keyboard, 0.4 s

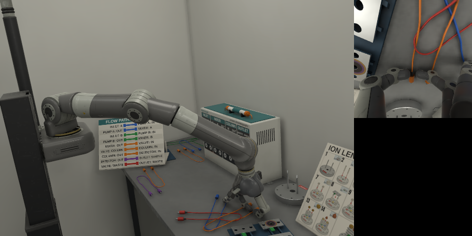R 218 685 1125, 11 98 15, -55 -7 83, 12, tips 0 -19 157, 30 122 159, 0 17 160, -30 122 159. Base. Camera 689, -3 25 97, 99 11 0

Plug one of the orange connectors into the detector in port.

> x8 thumb 0 5 0 middle 0 -5 0
